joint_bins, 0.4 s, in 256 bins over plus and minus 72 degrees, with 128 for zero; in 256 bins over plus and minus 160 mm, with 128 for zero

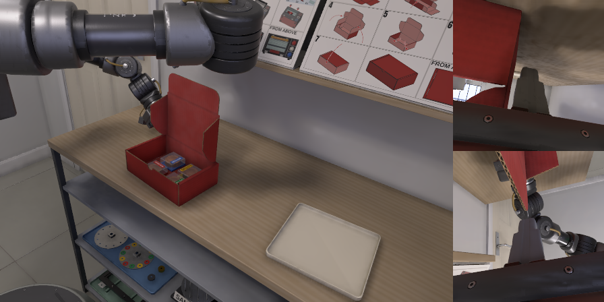R joints 91 44 -80 99 -62 22 63, 559 -156 1117, 5 67 -74, -100 2 -6, 0. L joints 63 2 -86 52 -37 18 43, 579 -138 862, -1 -82 -58, 100 -2 0, 0. Torso joints 794. Base. Camera -77 -866 1417, 67 53 -52, 65 -75 7

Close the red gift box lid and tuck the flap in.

125 128 127 128 129 127 126 1 127 130 129 133 128 125 129 0 128 128 128 128
